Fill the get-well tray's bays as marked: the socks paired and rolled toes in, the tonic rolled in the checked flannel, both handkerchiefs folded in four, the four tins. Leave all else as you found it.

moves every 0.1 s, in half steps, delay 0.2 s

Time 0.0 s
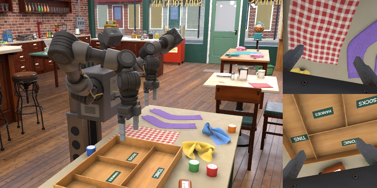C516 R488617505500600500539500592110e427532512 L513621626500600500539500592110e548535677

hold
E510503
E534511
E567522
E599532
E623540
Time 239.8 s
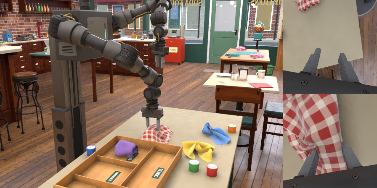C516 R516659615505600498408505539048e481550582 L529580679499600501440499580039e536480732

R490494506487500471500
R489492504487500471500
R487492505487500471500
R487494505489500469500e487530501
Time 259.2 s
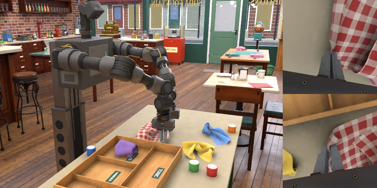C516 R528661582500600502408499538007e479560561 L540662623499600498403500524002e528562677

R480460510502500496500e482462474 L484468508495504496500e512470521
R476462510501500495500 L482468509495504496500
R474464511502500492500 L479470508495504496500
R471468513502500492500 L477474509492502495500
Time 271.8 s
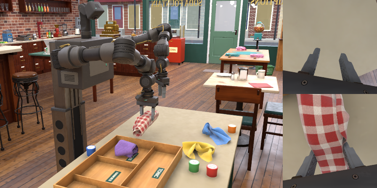C516 R509639608499600500408499539053e479540564 L533628683500600500463500593043e539529736

R514476433
R513480432e473480467
R513482429e473484467
R513484429e475488471
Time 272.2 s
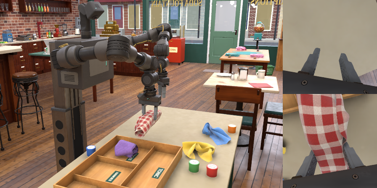C516 R511634594499600500408499539053e473536556 L533628683500600500463500593043e539529736

R512488430e475492471
R510494427e476494472
R506496429e477496474
R506498429e478498476
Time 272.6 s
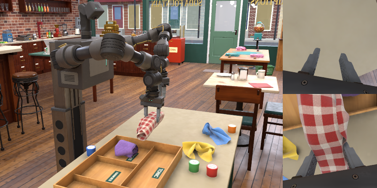C516 R514632581499600500408499539053e469535551 L533628683500600500463500593043e539529736

R508498428e479500477
R506498429e479502477
R505498427e480502479
R504500430e483508480
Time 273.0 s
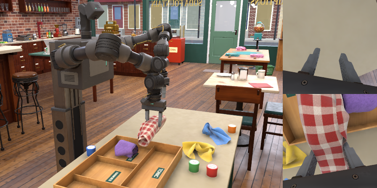C516 R515632564499600500408499539053e464535545 L533628683500600500463500593043e539529736

R503500428e485520479
R502500429e486520480
R501500427e486510485
R503500431499500498500e493504492
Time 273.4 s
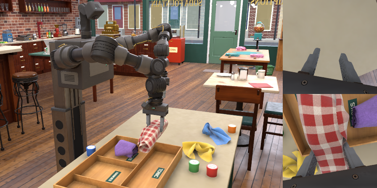C516 R516633549499600500408499539053e460538541 L533628683500600500463500593043e539529736

R503502428e495514491
R504504430e499520494
R503508428e503524498
R503520435e508530502
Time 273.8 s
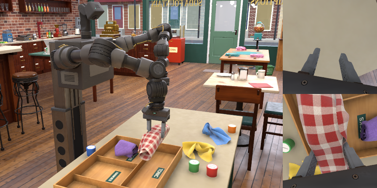C516 R516634536500600500408500539053e459540539 L533628683500600500463500593043e539529736

R503532447
R502536464
R501528478
R500514493
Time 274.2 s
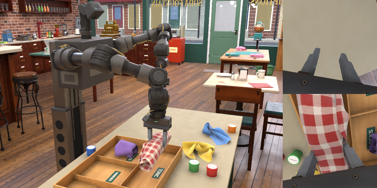C516 R517640523500600500408500539053e461548540 L533628683500600500463500593043e539529736

hold
R498498501
hold
hold
hold
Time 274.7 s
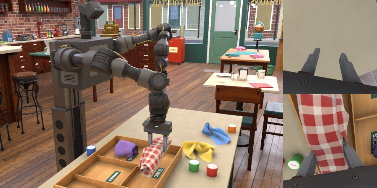C516 R517643522500600500408500539053e462550540 L533628683500600500463500593043e539529736

hold
R498504501
R498514501
R498526501
R499534503
R498538504
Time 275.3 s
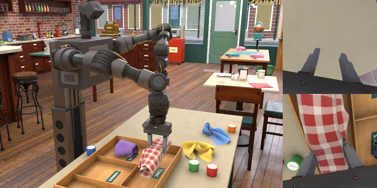C516 R517644522500600500408500539053e462551540 L533628683500600500463500593043e539529736

R497538502
R497536502
R498534501
R497528502
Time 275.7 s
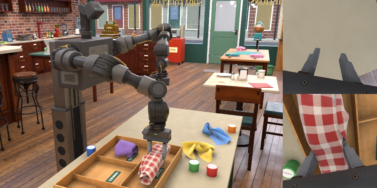C516 R516652522500600500408500539053e463556540 L533628683500600500463500593043e539529736

R498518501
R498508501
hold
hold
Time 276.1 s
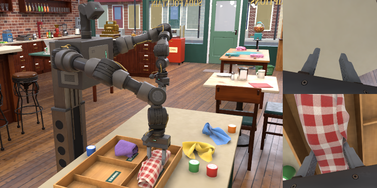C516 R516659522500600500408500539053e463561541 L533628683500600500463500593043e539529736

hold
R500496500
hold
R500500500
R500504500
R498506501
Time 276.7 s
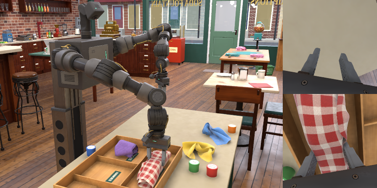C516 R516659522500600500408500539053e463561541 L533628683500600500463500593043e539529736

R498506501
R500508500
R500496500
hold
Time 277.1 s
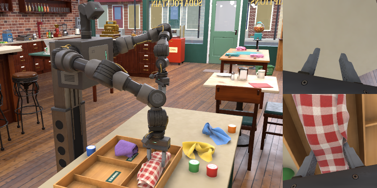C516 R516661522500600500408500539053e463562542 L533628683500600500463500593043e539529736

R500498500
hold
hold
hold
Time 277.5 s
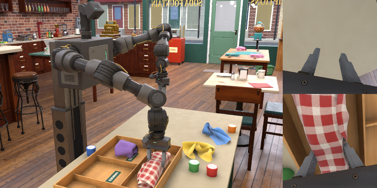C516 R516661522500600500408500539053e464563542 L533628683500600500463500593043e539529736

hold
R500500500500500500510
hold
R498498501500500500518
hold
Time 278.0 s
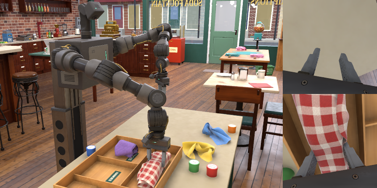C516 R516661522500600500408500539054e464563542 L533628683500600500463500593043e539529736

R500500500500500500517
hold
hold
hold
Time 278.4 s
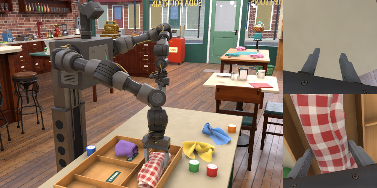C516 R516660522500600500408500539085e464562542 L533628683500600500463500593043e539529736

hold
R500498500
R500494500
R500482500e497496495
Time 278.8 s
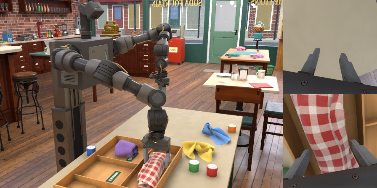C516 R516660522500600500408500539088e464563542 L533628683500600500463500593043e539529736

R500468500
R499452498
R500438500
R500428500
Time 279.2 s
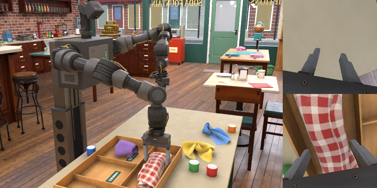C516 R516656522500600500408500539088e463561541 L533628683500600500463500593043e539529736

R498428501
R498434501
R500444500
R500464500
